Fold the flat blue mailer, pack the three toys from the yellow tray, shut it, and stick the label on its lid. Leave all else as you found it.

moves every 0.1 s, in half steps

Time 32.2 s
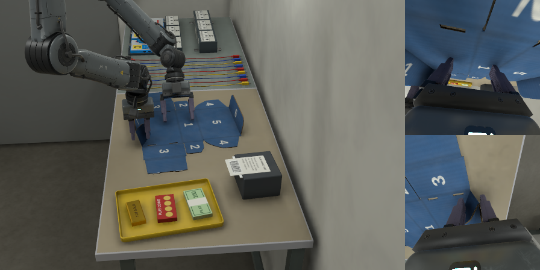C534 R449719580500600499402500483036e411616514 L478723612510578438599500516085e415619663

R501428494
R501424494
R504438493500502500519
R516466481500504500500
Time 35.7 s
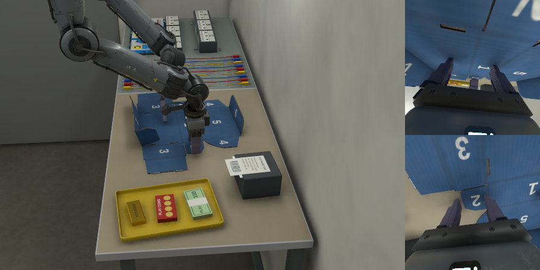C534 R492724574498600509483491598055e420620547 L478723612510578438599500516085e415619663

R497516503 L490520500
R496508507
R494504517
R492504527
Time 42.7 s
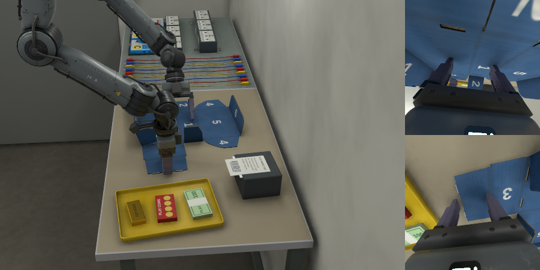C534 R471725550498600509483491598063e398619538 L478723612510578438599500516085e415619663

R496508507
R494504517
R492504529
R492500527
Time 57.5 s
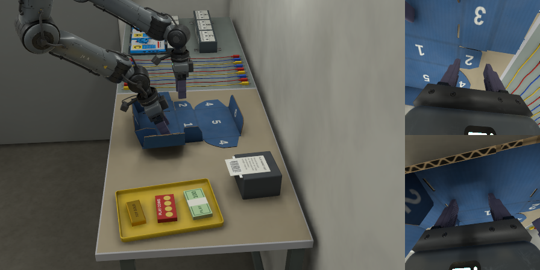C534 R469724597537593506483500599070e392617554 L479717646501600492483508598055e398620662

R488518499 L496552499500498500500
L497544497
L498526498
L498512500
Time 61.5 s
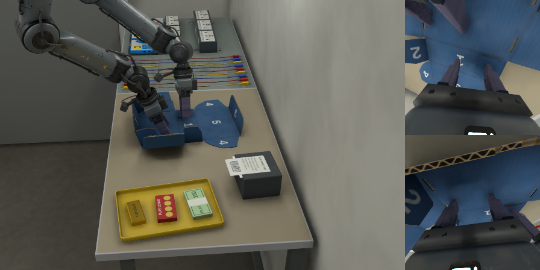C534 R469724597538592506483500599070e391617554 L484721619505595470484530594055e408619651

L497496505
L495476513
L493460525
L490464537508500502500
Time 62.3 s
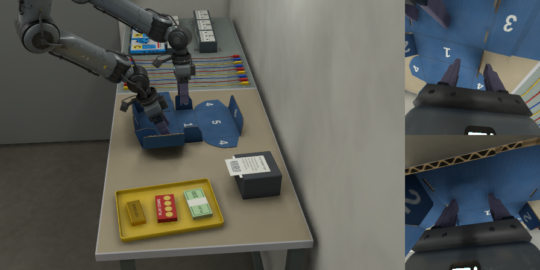C534 R469724597538592506483500599070e391617554 L482713631503598482483518597055e400620656

L489452530504500501507
L474466556504500501500
L454490580
L441506586504500501500
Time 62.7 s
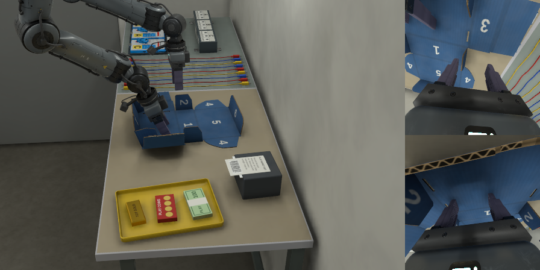C534 R469724597538592506483500599070e391617554 L475706645503599486483515597062e391620659

L435516574506500501500
L426528560506500501500
L418538548506500501500
L417542544506500501500
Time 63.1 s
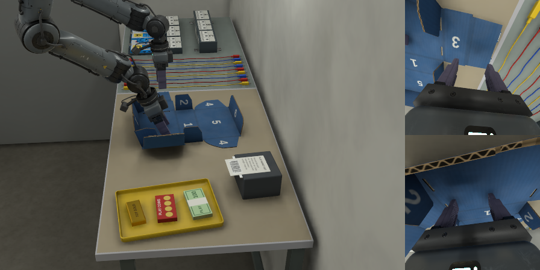C534 R469724597538592506483500599070e391617554 L459712657502599490483510598062e378618664

L429536538504500501500
L459520522
L486506507
hold
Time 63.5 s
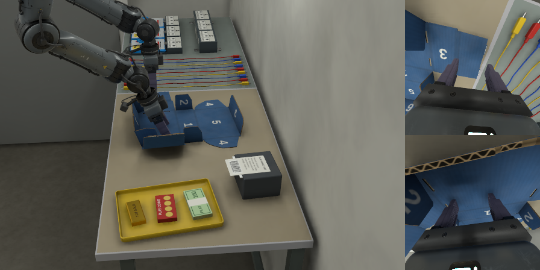C534 R469724597538592506483500599070e391617554 L452716661502600491483509598062e372616666

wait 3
L496502499
hold
hold
L496524499
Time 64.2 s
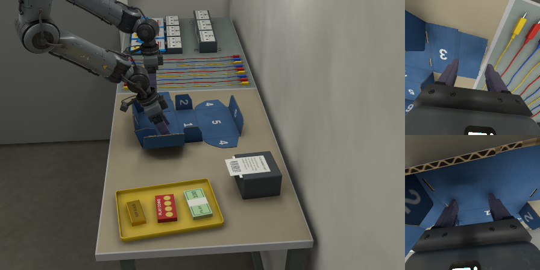C534 R469724597538592506483500599070e391617554 L452717661502600491483509598062e372616666

L497546497
L498542498
L498526498
L497514495
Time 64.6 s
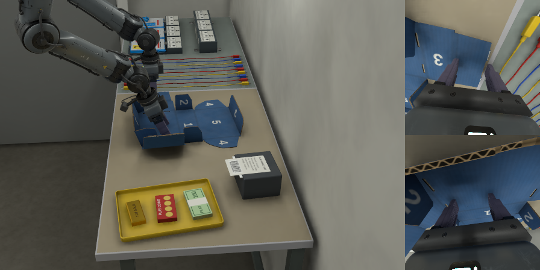C534 R469724597538592506483500599070e391617554 L452725660502600491483509598062e377617667

L499508494
L502504482
L504504470500502500500
L501500476
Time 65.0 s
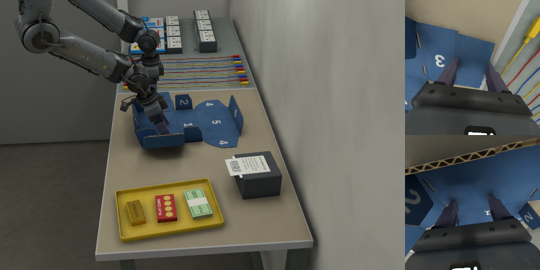C534 R469724597538592506483500599070e391617553 L452725658501600493482507598064e378618667

L501492476
L501478474
L502464470
L504456460
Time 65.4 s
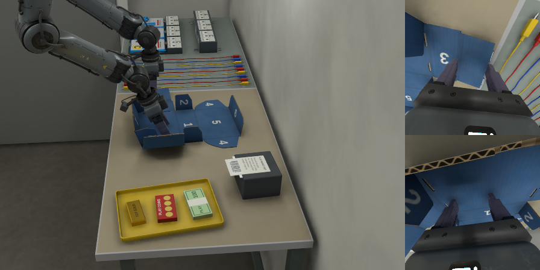C534 R469724597538592506483500599070e391617553 L452719657501600494483506598065e375617667

L506454454
L505470458
L501492476
L495502515
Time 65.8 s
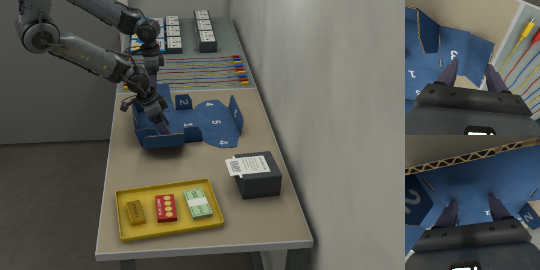C534 R469724597538592506483500599070e391617553 L453714654501600494483506598063e373616667

L490512545
L489542541
L494568511
L501550484
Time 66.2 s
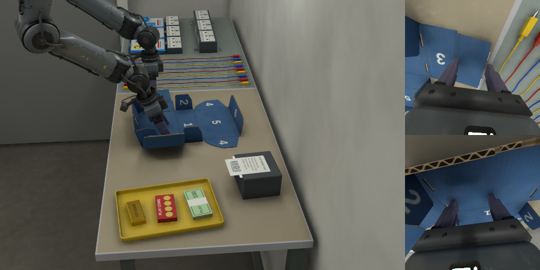C534 R469724597538592506483500599070e391617554 L452724659501600492483509598062e376617666

L504512472
L501486476
L501474474
L502468470
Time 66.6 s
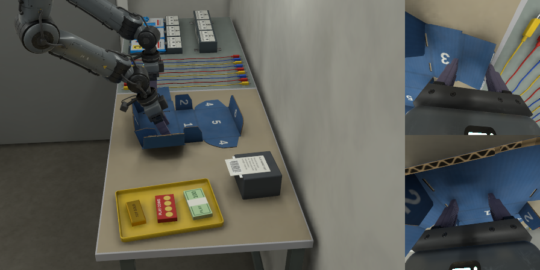C534 R469724597538592506483500599070e391617553 L452721657501600493483507598064e376617666

L501466465
L502472462
L502478462
L504482464
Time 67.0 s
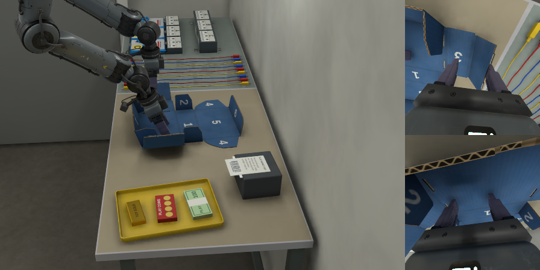C534 R469724597538592506483500599070e391617554 L453714650502600492483508598063e373616665

L503486468499500496478
L502496488498498479500
L500504510500496461500
L497506522500494451500
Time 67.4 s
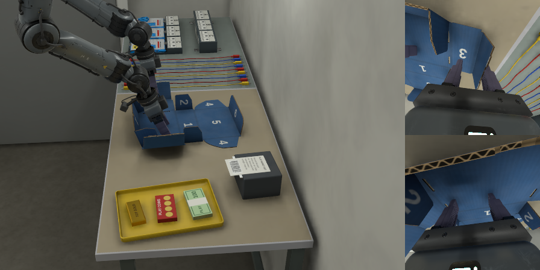C534 R469724597538592506483500599070e391617554 L455714649522597493483511598041e368614668

L498504520500494453460
L497500514500496469460e470486518
hold
hold
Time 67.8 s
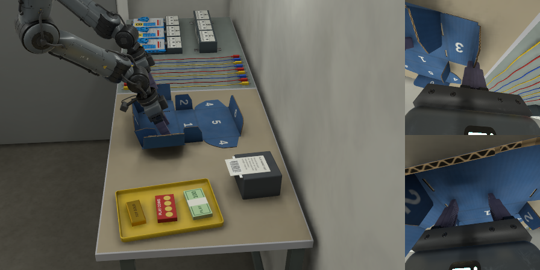C534 R469724597538592506483500599070e391617554 L455714652539592494483514598003e361611672

hold
hold
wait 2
R489520496 L497486493502500500500
R490520492 L499472487504500501500
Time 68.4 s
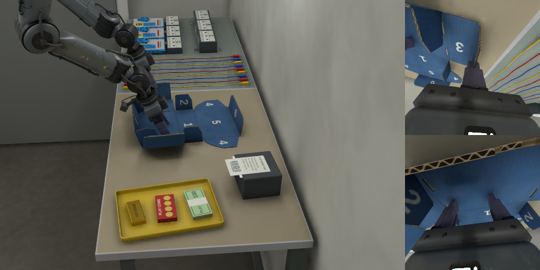C534 R469724597538592506483500599070e391617554 L455712651539592496483512598002e360611672

L500462482504500501500
L501458474506500501500
L503456466508500502500
L504458460510500502500
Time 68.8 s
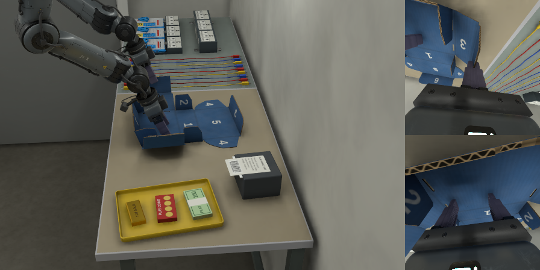C534 R469724597538592506483500599070e391617553 L456702647538593503483504598002e359610671

L506464452512500502500
L507472448514500503500
L507480446516500503500
L506488452514500503538
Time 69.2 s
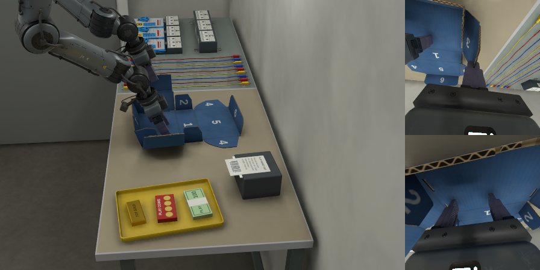C534 R469724597538592506483500599070e391617553 L457696637536592516483490598002e366614664

L500500490494500499500
L493514533474500497500
L491524553468500495500
L492522545467500493500
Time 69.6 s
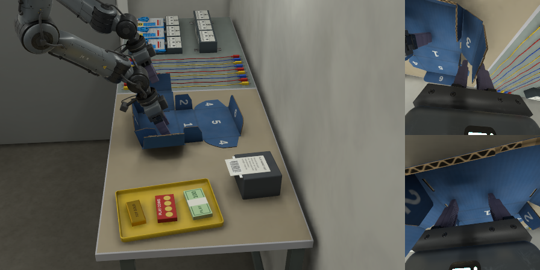C534 R469724597538592506483500599070e391617553 L457699643538592501483506598031e361611669

L490522539467500493500
L487516532468500495500
L489478524480500498500
L498446518493502503496
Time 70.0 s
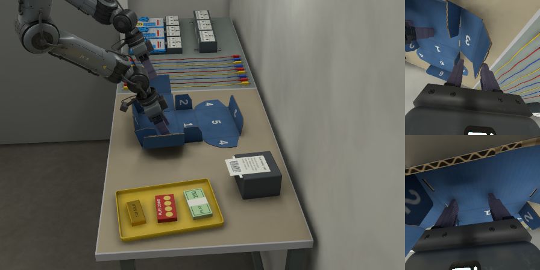C534 R469724597538592506483500599070e391617553 L455698650541590485483523596040e354607674

L531464498500504520500
L568494480504504538500
L588506470508504547500
L584510469508506549500
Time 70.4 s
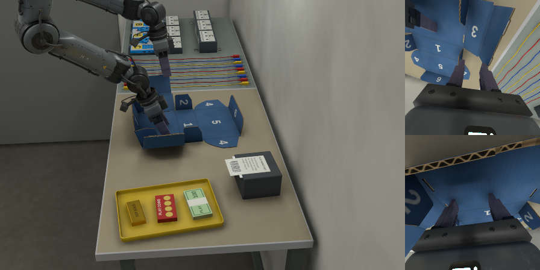C534 R469724597538592506483500599070e391617553 L467696647518598487481516597036e372616668

L580512468506506548500
L575518465507506546500
L556532465507506542500
L536546467506504538500
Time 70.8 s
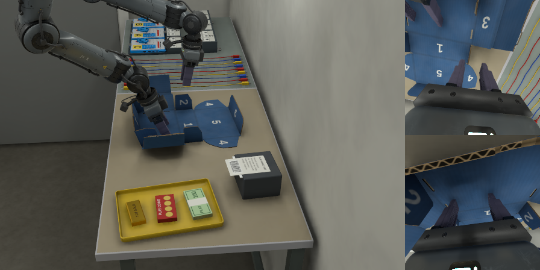C534 R469724597538592506483500599070e391617553 L485702639480598493482504598036e408620658

L520542474506504530500
L507520485503502515500
hold
hold
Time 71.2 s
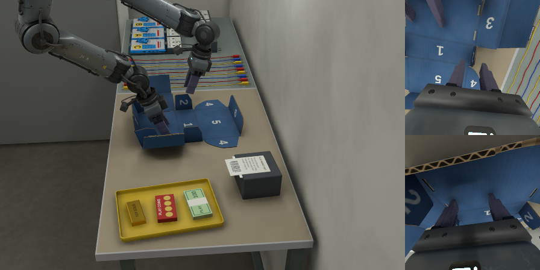C534 R469724597538592506483500599070e391617553 L486706636470595495483500599036e423616656

hold
L490528500
L480554498
L476562497
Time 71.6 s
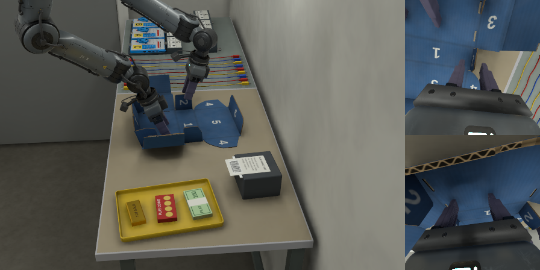C534 R469724597538592506483500599070e391617553 L484713636470595495483500599036e424616657

L478556497500500500497
L488534499
hold
hold
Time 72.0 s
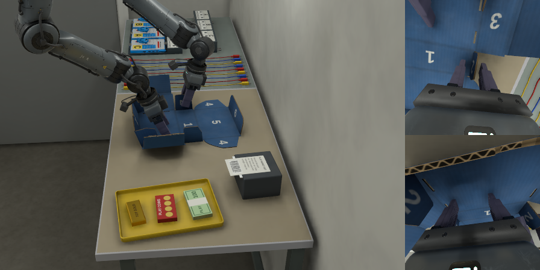C534 R469724597538592506483500599070e391617553 L482719635470595495483500599033e427615657

L496500499500500500497
hold
L496500499500500500497
hold
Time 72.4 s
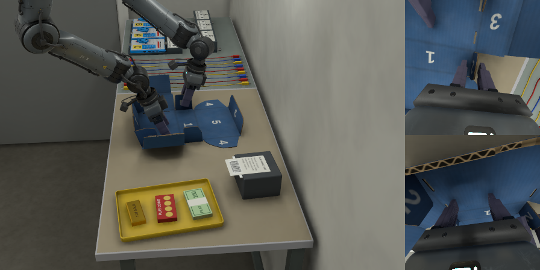C534 R469724597538592506483500599070e391617553 L482719635470595495483500599027e426615657

L498502500500500500497
hold
L498500500500500500497
hold
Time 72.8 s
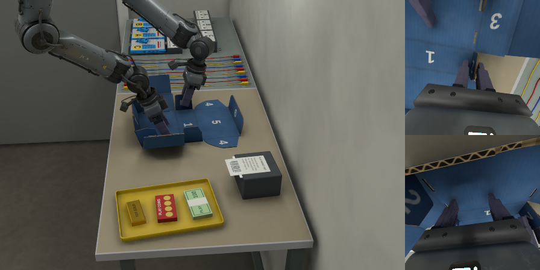C534 R469724597538592506483500599070e391617553 L482719635470595495483500599021e427615657

L496500499500500502497
hold
L498500500500500500497
hold
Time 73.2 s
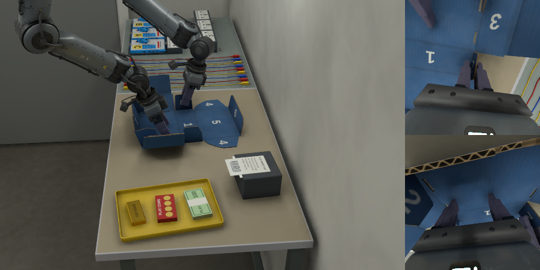C534 R469724597538592506483500599070e391617553 L482719635470595495483500599015e427615657

L498502500500500500497
hold
L496500499500500500497
L496500499
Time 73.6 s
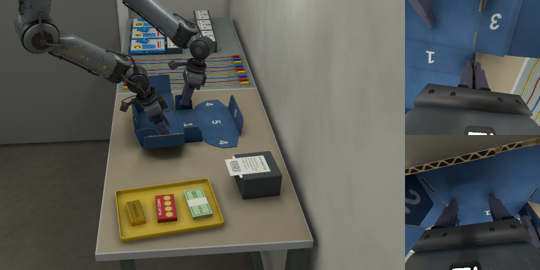C534 R469724597538592506483500599070e391617553 L482719635470595495483500599009e427615657

L496502499500500500497
hold
hold
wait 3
L490496498501500496500
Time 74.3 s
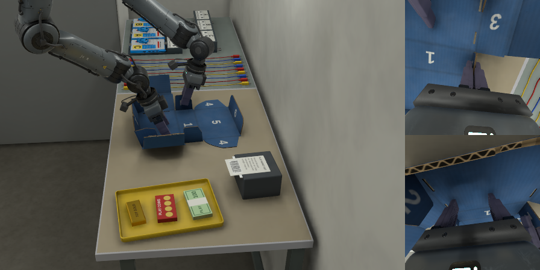C534 R469724597538592506483500599070e391617553 L482719635470595495483500599007e427615657

L482488496502500492500
L474484497502500488500
L472486496503500484500
L469488493504500482500
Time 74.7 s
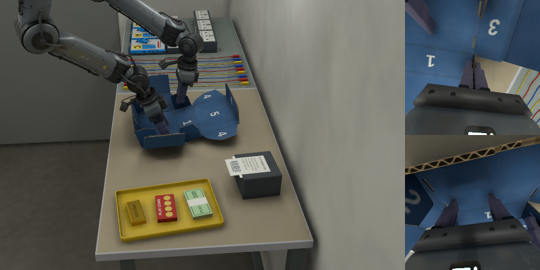C534 R469724597537593507482500598070e391617553 L478716635482598497482499598007e413619659

L467490491502500482500
L469494491502500480500
L471496492504502482500
L477498491502502490500
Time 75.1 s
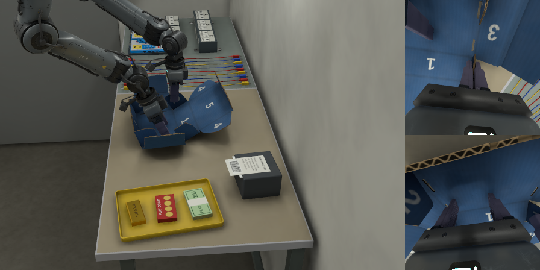C534 R468724597537593507482500598070e391617553 L473715634497600500482499598007e401620666

hold
hold
hold
hold
L489500494500504500500
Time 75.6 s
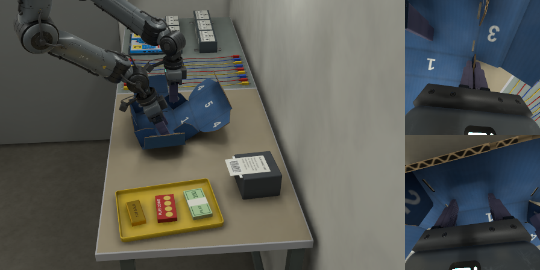C534 R468724597537593507482500598070e391617553 L473715634498600500481500598007e399620667

L485502493502500488500
R494512491 L479502492503496474500
R486474489500502500500 L475504491505498464500e463494549
R475428491 L475508491508500461500
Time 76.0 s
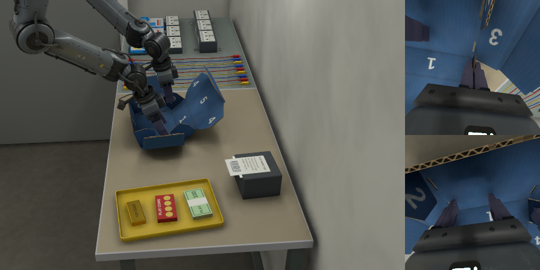C534 R467722596537593506483500598070e388617552 L470715633516599503479500598007e393620675

R470398496500500500500 L477510493509500457500
R462402494500498500500 L478514497509500457500
R435430486 L480518498511502459500
R406464480500498500500 L482518498509502465500
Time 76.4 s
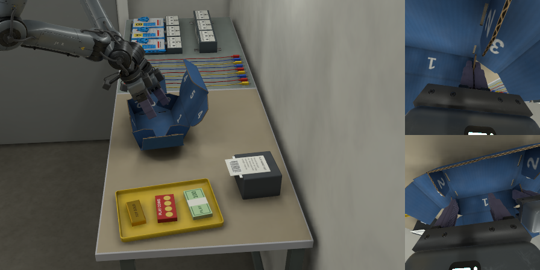C534 R455702594537593507481500598070e374611545 L466716632550586511479500598007e391619680

R392490477 L485516501507502479500
R398508478500498500500
R432546486 L498510502
R469576493500498500500
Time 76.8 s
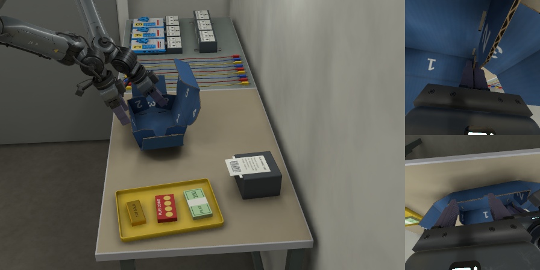C534 R437706590536593507480500598070e363604538 L465717632556582512479500598007e390619677

R508556502
R531518507 L500510502500500502500
R537500508 L498512502501500494500
R530500504 L496514501505500487500
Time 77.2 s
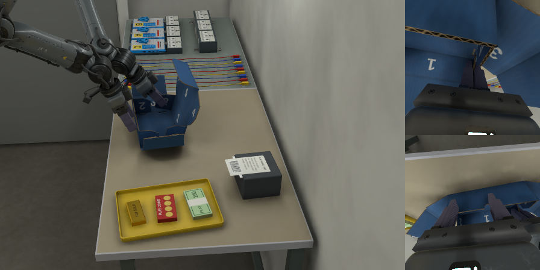C534 R442712591536593508480500598070e368608541 L464717632559580512479501598007e390619677

R514502501 L494518501506500481500
L494518501505502477500
L496518501507502477500
L498516502507500479500
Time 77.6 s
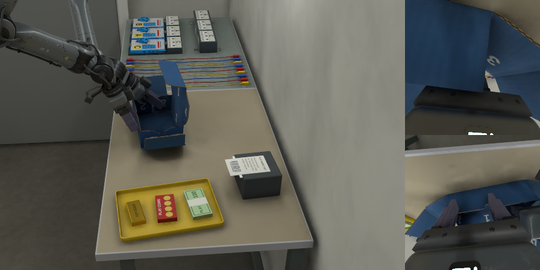C534 R443712591536593508479499598070e369608541 L463719632573567516479500598007e389620669

L498514502502500488500
R501498494498500498482
R493484458
R481468414500500500500
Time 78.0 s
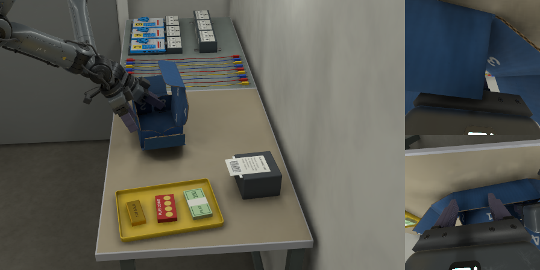C534 R443711588537593508479500598070e367607538 L463719632574565516479501598007e389620666

R482470392506500499500
R497480391513502495500
R509486389518502494500 L496514501
R515490391522502492500
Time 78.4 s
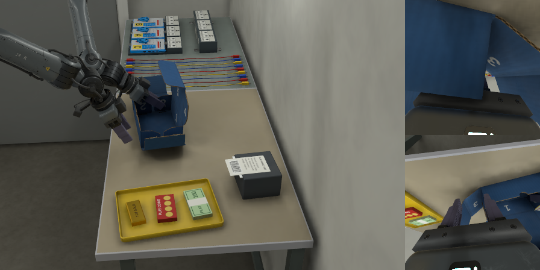C534 R442706561540590517480491598052e361599518 L463719631574565516479501598007e389620666

R517492391524504493500
R518494394524504493500
R533498401524502493500
R552504417524502493500
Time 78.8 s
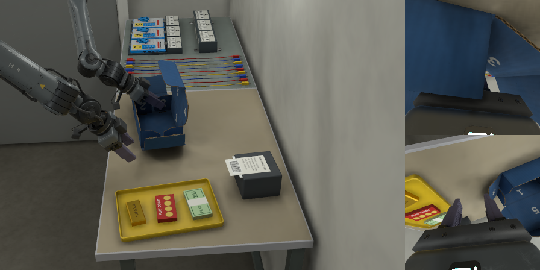C534 R449705539546583532481474595052e365592501 L463719631574565515479501598007e389620667

R579512464524502491500
R598520512524504493500
R602524542524504493500
R592522546520502492500 L496514501502500498500
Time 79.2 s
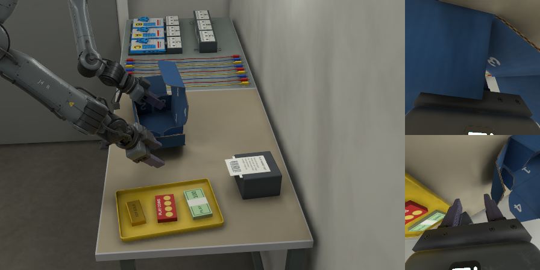C534 R470709542552573545482458589052e380602501 L463719631574565515479501598007e389620667

R553514528511502496500
R514504509504500499500
hold
hold
hold
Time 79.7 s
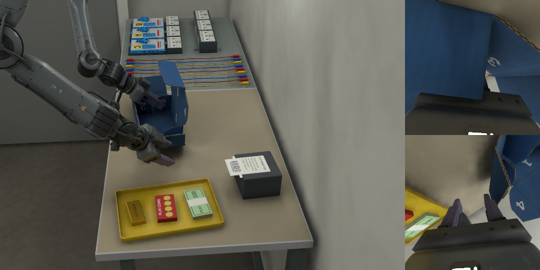C534 R475710545553570548481455587052e386606503 L463719631574565515479501598007e389620666

hold
hold
R497500495
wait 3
R498498508
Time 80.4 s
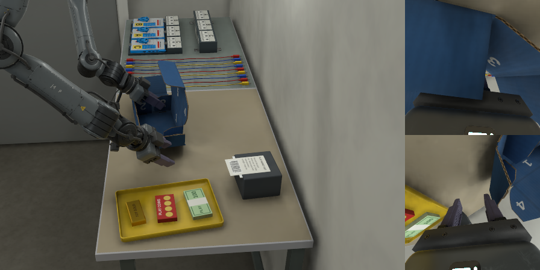C534 R475710544553570548481455587052e386606503 L463719631574565515479501598007e389620666

R498496520502498500500
R495494523
R493486525494498499500
R489466543469498493500e452490516
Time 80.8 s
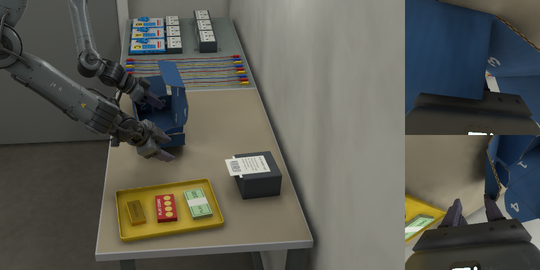C534 R474708549552571548480456587052e385606505 L463719631574565515479501598007e389620666

R485444560444500486500e428488540
R480442574440502485500
R480456577449502489500
R479478581470502496500
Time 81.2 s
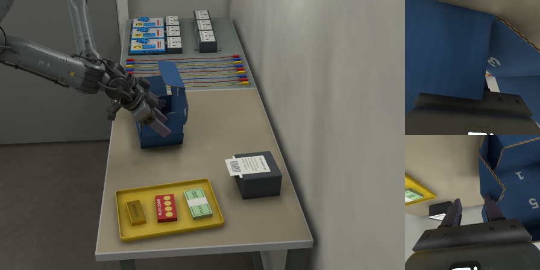C534 R471697565559578517477495597052e372606517 L463719631574565515479501598007e389620666

R479498579
R483516560498500500500
R490528539
R493536521
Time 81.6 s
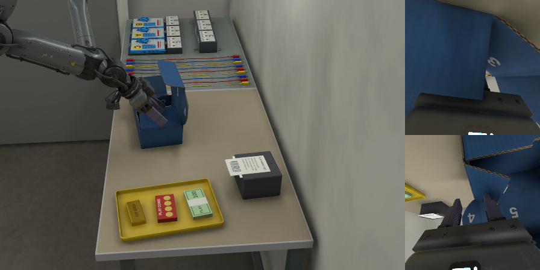C534 R468699578560579514478500598052e371609529 L463719631574565516479501598007e389620666

R496538511
R495536503
R498534500
R504542499
